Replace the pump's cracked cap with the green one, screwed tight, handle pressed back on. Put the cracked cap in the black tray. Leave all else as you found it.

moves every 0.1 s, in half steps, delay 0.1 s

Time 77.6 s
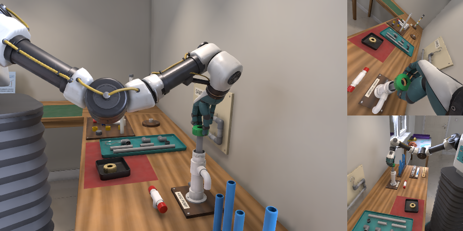C514 R523561448500600500473500596044t515517624i522577625m504576626r487570621l472572609e459532404

R498512498
R496518501500498500500
R496524501498486500500
R496530501498472500500
R496532503500458500500
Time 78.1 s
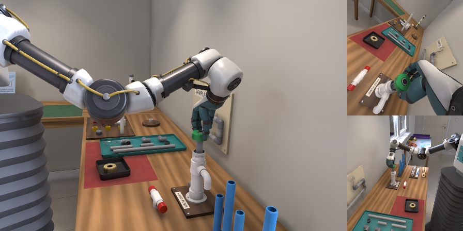C514 R523566448500600500469500595044t515517624i522577625m504576626r487570621l472572609e459532406

R496536503500452500500
R496530503500462500500
R494522501500474500500
R494516499t504538488
R494514499
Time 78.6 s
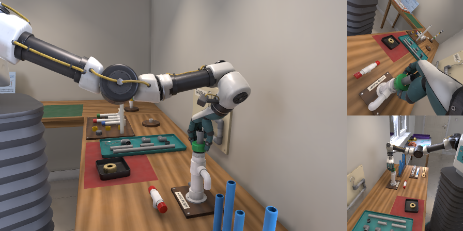C514 R524575449499600500440500580044t515517624i522577625m504576626r487570621l472572609e463523420

R494514499
R492516499
R494514499
hold
hold
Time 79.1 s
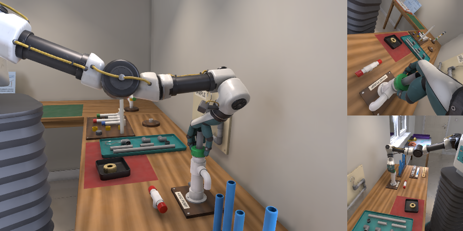C514 R523579448499600500438500579044t515517624i522577625m504576625r487570621l472572609e464521422

R496496501500500500500
hold
hold
hold
R496498501500502498500
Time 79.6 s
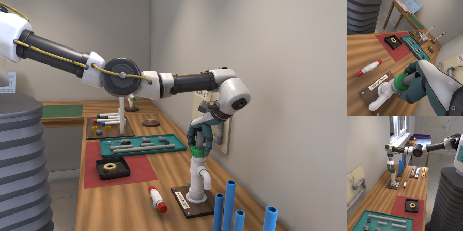C514 R523579448499600500438499578044t516517624i522577625m504576625r487570621l472572609e464520423

R496498501500508498500t503533490i498479496m501488496
R498498498500524498500t502530492i498481496
R498500498500540500500t502527493i498483497m501490497
R498500498500556500500t501526494
R498500498500568500500t500524495m501491498
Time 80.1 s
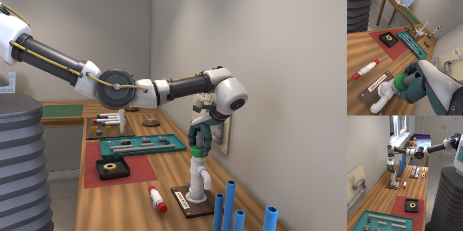C514 R523579448500600500451500587045t517517624i521578625m504576625r487570621l472572609e461529416

R498500498500578498500t499523495i499484497
R497500496500586500500
R497500496500594500500t499522496i499485498
R498500498500598500500
R496500499500598500500
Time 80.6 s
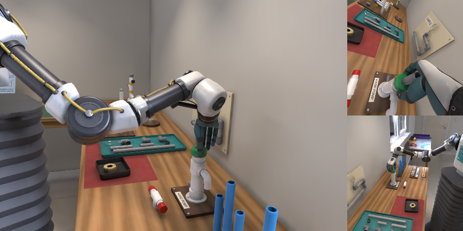C514 R523579448499600500519501598045t516516624i521578625m505576625r487570621l472572609e449543394

R496500499500600500500m500492498
R496500499498604498500t500522496
R496500499498604498500
R496500499498606500500
R495500497500608500500
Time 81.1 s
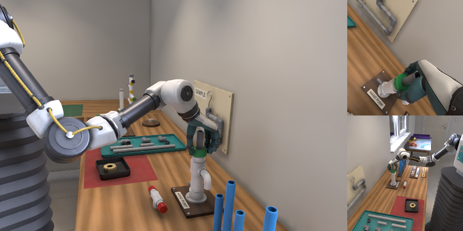C514 R523579448500600500588500547045t516516624i520577625m504576625r487570621l472572609e437555396

R495500497498608500500
R495500497498610500500
R494500499498608500500
R494500499498610500500
R494500499498608500500
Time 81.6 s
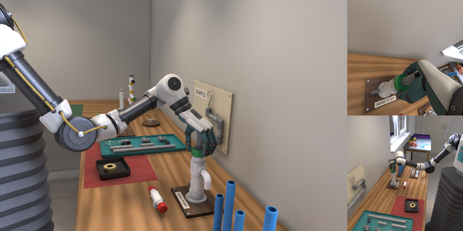C514 R523579448500600501589501454045t516516625i520577625m504575625r487570621l472572609e434558422

R494500499498608500500
R494500501498610500500i500487497
R494500501498600500500
R494498501498584500500
R494498499500564500500
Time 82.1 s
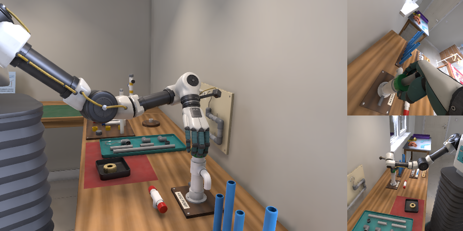C514 R523579448500600500516500401045t514516625i521577625m504575625r487570621l472572609e445541441

R494498499500546500500
R494498499500526500500
hold
hold
Rt502521496i499488499
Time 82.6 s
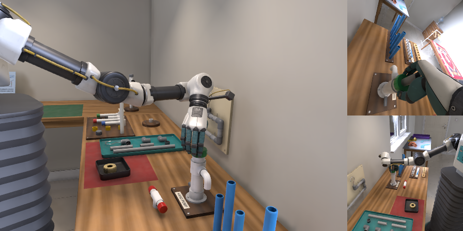C514 R522579448500600500480500402045t514516625i521577625m504575625r487570621l472572609e451530446

R496496501t501510499i499494500m500496500
R500494500500492500500t499500500i500500499m500501500
R500496500500472500500t500498500i500502500m500502500r500503500l500503500
R498496500500452500500t500496500i500504500m500504500r500505500l500505500
R496496501500430500500t500491499i500509500m500509499r500515500l500516500
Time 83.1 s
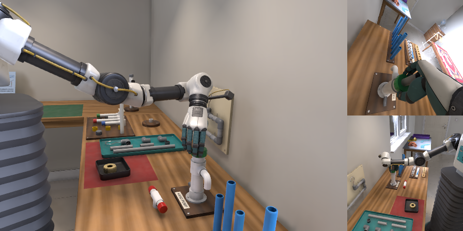C514 R523579448500600500489500401049t515514625i521579625m504577625r487571621l472572609e450532445

R498496500500412500500t500493500m500508500
R496496499500400500500t500497500i500503500m500504500r500509500
R498496498500394500500
R498496498502394500500
R498496500502392500500t500501500
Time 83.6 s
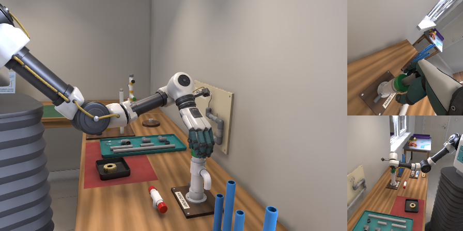C514 R523579448499600500562500422064t515507624i521586625m504585625r487586622l472588609e438552433

R496496501500394498500
R496496501500394498500
R498496500502392500500
R498494500502390502500
R498496500502394502500
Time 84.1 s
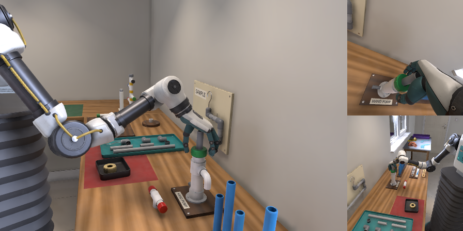C514 R523579448500600499600500508063t514508624i521586625m504585625r487586622l472588609e434559407

R498496500502394502500
R498496500502396500500
R498494500502402500500
R500494500502402502500
R500494500500402502500
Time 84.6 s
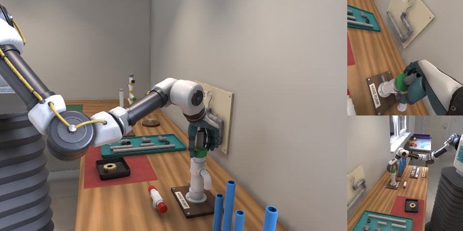C514 R522579448500600499552501585063t514508624i521586625m504585625r487586622l472588609e443548389

R500496500500404502500
R498496502500408502500
R498496502502412500500
R496494503502424500500
R496494501500436500500
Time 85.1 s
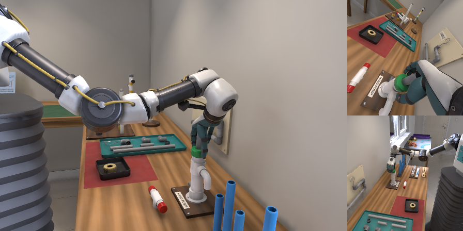C514 R523579448500600500471500596063t514508624i521586625m504585625r487586622l472588609e457536406

R496494499500450500500
R494494499500464500500
R492496499500482498500
R492496499498494498500
hold
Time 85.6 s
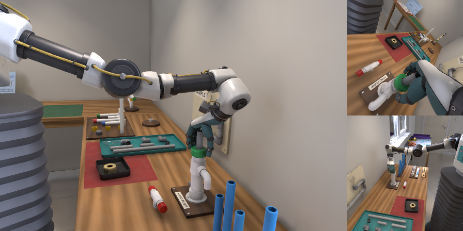C514 R523579449499600501436499577063t514508624i521586625m504585625r487586622l472588609e464521422

hold
hold
hold
hold
R492494499
hold
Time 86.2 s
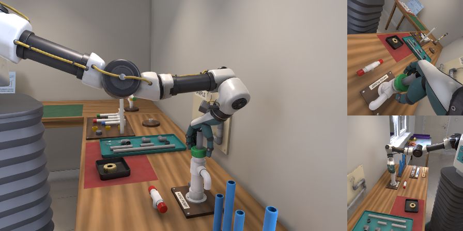C514 R523579448500600499436500577063t514508624i521586625m504585625r487586622l472588609e464521423

hold
hold
R494496501502502500500t501506500i500494500m500494500r500494500l500495500
R494498501502508500500t501512500i500488500m500488500r500488500l500489500
R496498499502524498500t500512500i500488500m500488500r500488500l500489500
R496498499500542498500t500506500i500494500m500495500r500495500l500491499
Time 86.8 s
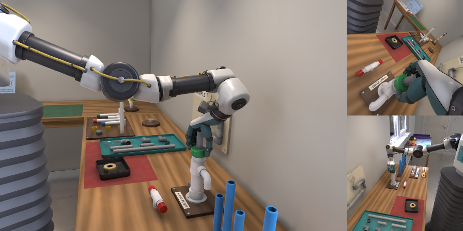C514 R523579448500600500438500578051t515513625i521579625m504579625r487580622l472582610e463523421

R495498497500560500500i499497499m500500499r500497500l500496500
R495498497500574500500t502513498i499493499m500497499
R496498499500584500500t503521496i499489498m500494498
R496498501500590500500i500488498
R496496501502596500500t503521496i500485498m500491498r500497500l500498500
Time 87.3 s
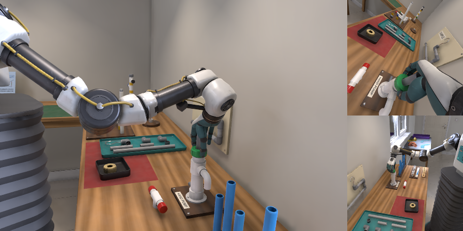C514 R523579448500600500488501599046t514517624i521578625m504577625r487572622l472574610e454540400

R494496501502600500500
R496496501500600500500i499485498
R496498501500602500500
R496498501500602500500
R496498501500606500500
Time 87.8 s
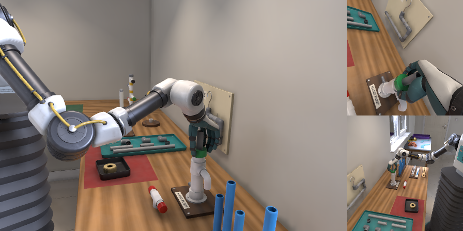C514 R523579448500600500568500573045t514517624i521578625m504577625r487570622l472572610e441550390

R498498500498608500500
R496498501498608500500
R496498501498610500500
R496498501498610500500
R496498501498610500500
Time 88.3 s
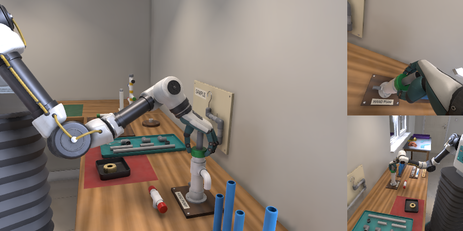C514 R523579448500600502599500487045t515517624i521578626m504577625r487570622l472572610e433559413

R496496501498612502500
R496496501498610502500
R496498501498608502500
R496496501498606502500
R496496499498592502500
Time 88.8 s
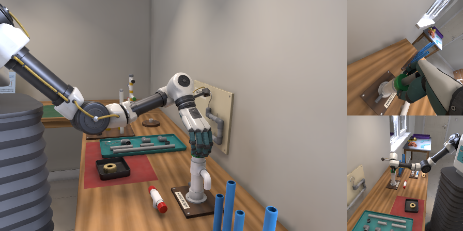C514 R523580448500600501543501410045t516517625i521578626m504576625r487570622l472572610e440549436

R496496499500576500500
R496496499500556500500
R496496499500536500500
R496496499500520500500
hold
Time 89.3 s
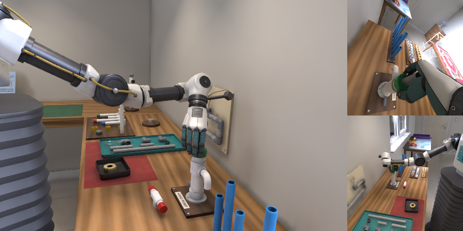C514 R523580448500600500483500401045t516517625i521578626m504576625r487570622l472572610e451531446

hold
R496496499500496500500t501517497i499489498m501494499
R496496499500492500500t500507499i500496499m500498499
R496496501502474500500t500499500i500501500m500501500r500501500l500501500
R496494501502452500500t500498500i500503500m500503500r500503500l500503500
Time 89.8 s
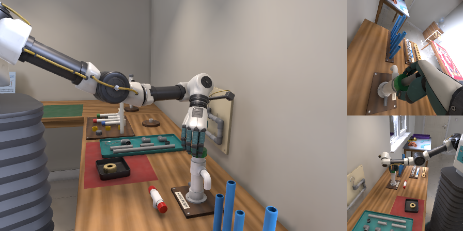C514 R523580448500600500482500402046t516516625i521577625m504576625r487570622l472572610e451530446

R496496501500428498500t500496500i500505500m500505500r500506500l500506500
R496496501500412498500t499491500i500509500m500509500r500515500l501513500
R496498499500402500500t499494500i500505500m500507500
R498496498500396500500
R498496500500392498500i500499500l500503500
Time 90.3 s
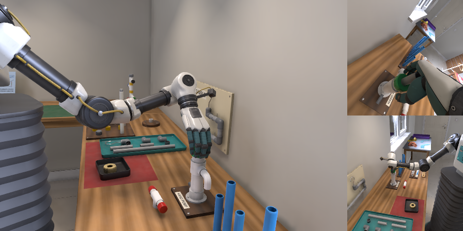C514 R522579448500600501546501411063t516507625i521586625m504585625r487583622l473585610e440549436

R498496500500390498500t500501500r500501500
R498496500500392498500
R498496500500394500500
R496496501502392500500
R496496501502394500500
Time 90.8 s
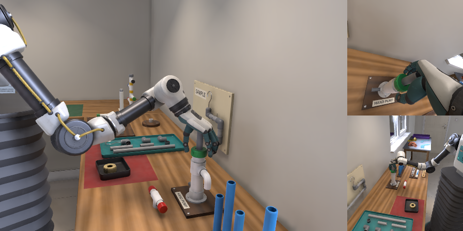C514 R522580448500600500599500488063t515508625i521586625m504586625r487586622l473588610e433559413

R498496500502392500500
R498494500500392500500
R498494500500396502500
R500494502502400502500
R500494502502404502500
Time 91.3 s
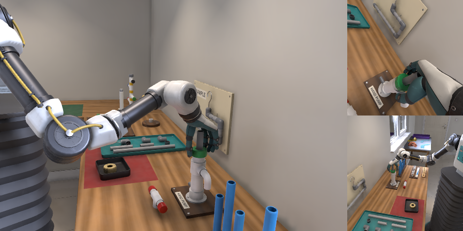C514 R522580448500600499566501575063t515508625i521586625m504586625r487586622l473588610e441550390

R500496500502404500500
R500496500502404500500
R500494500500404500500
R498494502500410500500
R496494503500422500500
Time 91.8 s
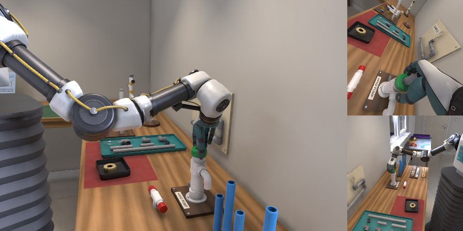C514 R523580448501600500485500599063t515508625i521586625m504586625r487586622l473588610e454539401

R494496501500436500500
R494494499500452500500
R494494499500468500500
R494494499500484498500
hold
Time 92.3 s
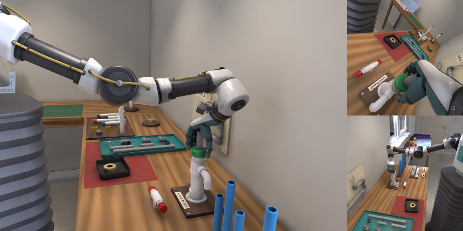C514 R523579448500600501438499578063t515508625i521586625m504586625r487586622l473588610e463524420

R496498499498500500500
R496496499
hold
hold
hold
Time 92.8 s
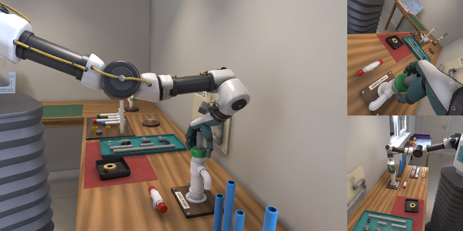C514 R523580448500600500436500577063t515508625i521586625m504586625r487586622l473588610e464522422

hold
hold
R494494499
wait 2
R494496501500502498500t500502500i500498500m500498500r500498500
R494496501500508498500t500511500i500488500m500488500r500488500l500491500
R496498501500524500500t500511500
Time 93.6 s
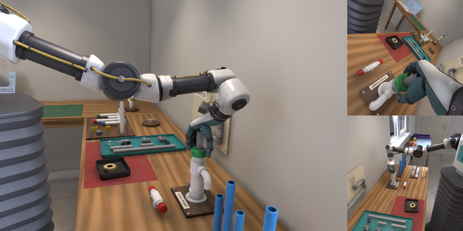C514 R523579448500600500436500577062t515508625i521585625m504586625r487586622l473588610e463523421

R496498499500542500500t500511500i500488500m500488500r500489500l500492499
R495496497500560500500t500500499i500498500m500500499r500496500l500494499
R495498497500574500500t501509499i499494499m500499499r500498500
R495498497500582500500t502518497i499491498m501496498
R496496499500590500500t503521496i499488497m501493498
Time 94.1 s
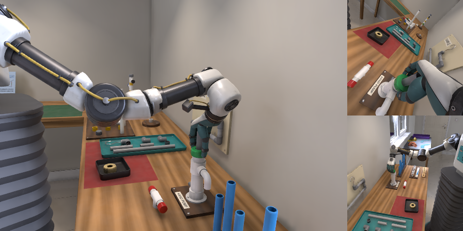C514 R523580448500600500473501596048t514515624i521578626m504578625r487572622l473575609e456537405

R496496501502598500500i499487498
R496496501502598498500t503520496i499485497m500491498r500498500l500498500
R496496501500598498500i499485498
R496496501500602500500
R496496501500604500500
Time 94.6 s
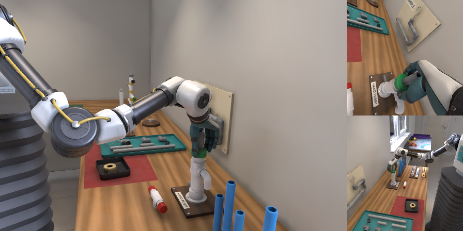C514 R523580448500600500553500584046t515517624i521578625m504578625r487570622l473573609e443548389

R496496501500606498500
R498496500500608498500
R498496500498608500500
R498496500498608500500
R498496500498610500500
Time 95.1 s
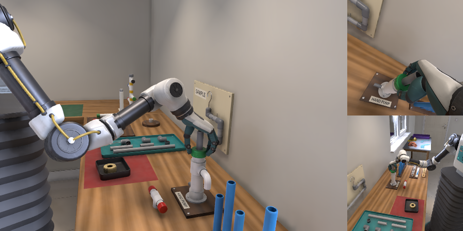C514 R522580448500600501600500506046t515517624i521578626m504577625r487570622l473572609e433559407

R496496501498610500500
R496496501498608500500
R496496501498608500500
R496496499498610500500
R496496499498606500500
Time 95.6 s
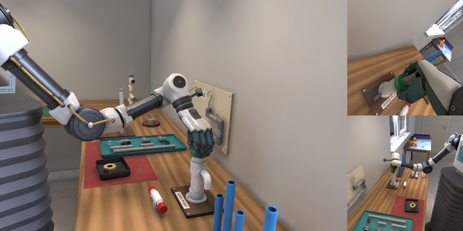C514 R523580448501600501561501421046t516517624i521578626m504577625r487570622l473572609e437553433

R496496499498594500500
R496496499500578500500
R496496499500556500500
R496496499500538500500
R496494499500520500500
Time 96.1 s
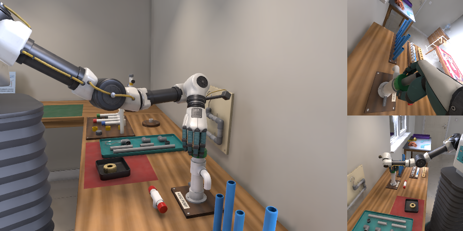C514 R523580448501600500489500401046t516516624i521577626m504576625r487570622l473572609e450533445

hold
hold
R496494499500496500500t500518497i500489498m500495499
R496494499500490500500t500507500i500496500m500498500
R496496501500472500500t500499500i500501500m500501500r500501500l500501500
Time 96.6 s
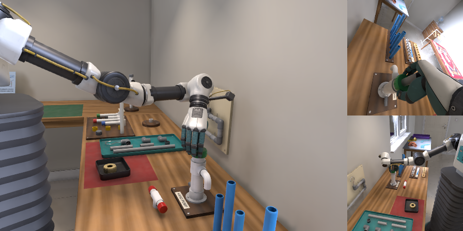C514 R523580448500600500481500402046t516516624i521577626m504576625r487570622l473572609e451530446

R496496501500452500500t500497500i500503500m500503500r500503500l500503500
R496496501500430500500t500496500i500505500m500505500r500506500l500506500
R496496501500412500500t499492500i500508500m500508500r500515500l500512500
R496498501500398498500t499495500i500505500
R498496498500396498500
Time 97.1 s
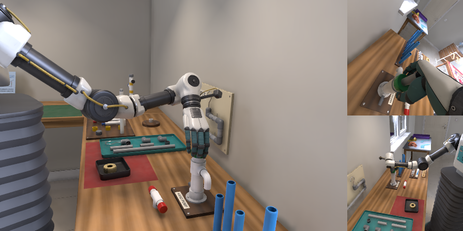C514 R522580448500600500530500404058t516510625i521583626m503582625r487578622l473580609e442545439

R498496498500392500500
R498496500500394500500l500502500
R498496500500392500500m501500500
R496496501500392500500t500501500l500502500
R496496501500392500500
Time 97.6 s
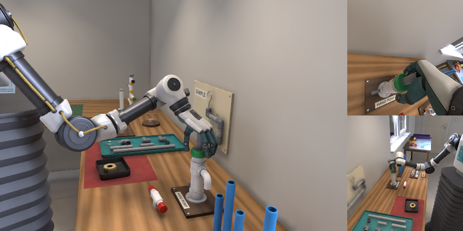C514 R523580448500600500595500469063t515507625i521586626m504585625r487586622l473587609e433559419

R498496500502394500500
R498496500502394500500
R498496500502394500500
R498496500500396502500
R498494500500400502500
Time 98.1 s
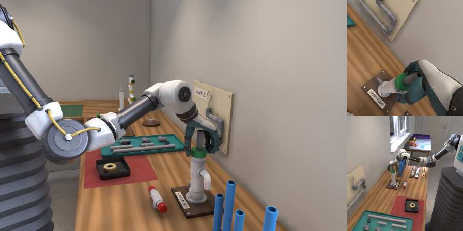C514 R522580448501600499579500562062t515508625i521586626m504585625r487586622l473588609e438553392

R498494502502402502500
R500496500502404502500
R500496500502404502500
R500494500500406500500
R498494502500410500500
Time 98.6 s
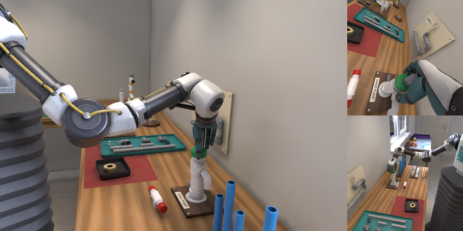C514 R522580448500600500503500600062t515508625i521586626m504585625r487586622l473588609e451542396

R496494503500420500500
R494496503500434500500
R494494501500452498500
R494494499500468498500
R495496497498484500500
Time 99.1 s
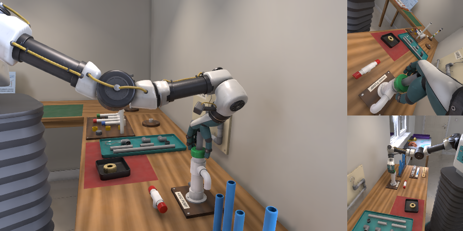C514 R523580449500600501441500581062t515508625i521586626m504585625r487586622l473588609e462526418

hold
hold
R494496499
hold
hold
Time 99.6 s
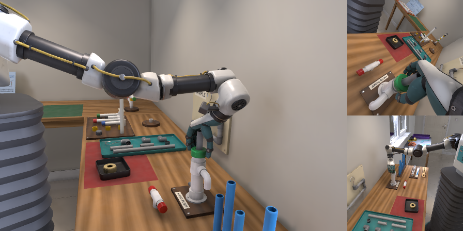C514 R523580448500600500435500576062t515508625i521586626m504585625r487586622l473588609e464521423

R494496499500502498500t500508500i500493500m500492500r500492500l500491500
R493496497500508498500t500512500i500490500m500488500r500488500l500487500
R493496497500526500500t500511500i500489500m500488500r500488500l500489500
R494496499502546500500t500499500i500500499m500501500r500495500l500497500
R495496497502564500500t501507499i500497499m500500499
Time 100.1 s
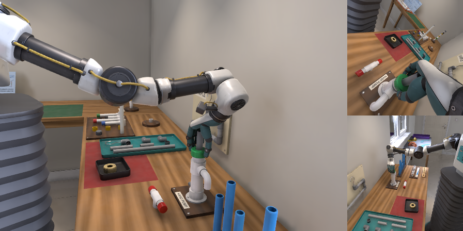C514 R523580448500600500442500581048t515515625i521578626m504577626r487575622l473576609e462527418

R495496497500574500500t502516497i499493498m500497498
R496496499500584500500t502521496i499490499m500493498
R496496501502592500500t502518497i499489499
R496496503502596500500t502519496i499486498m500490498r500498500l500498500
R496496503502598500500
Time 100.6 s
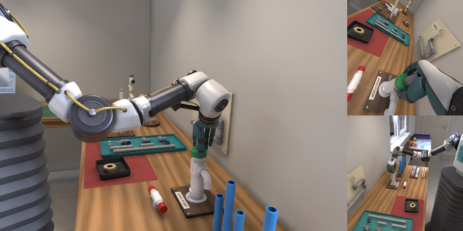C514 R522580448500600499506500600046t515518624i521579625m504579625r487574622l473576609e450542395

R498496500500600500500m500490498
R498496500500602498500
R498496500500604498500
R498496498500606498500
R500496498500606500500
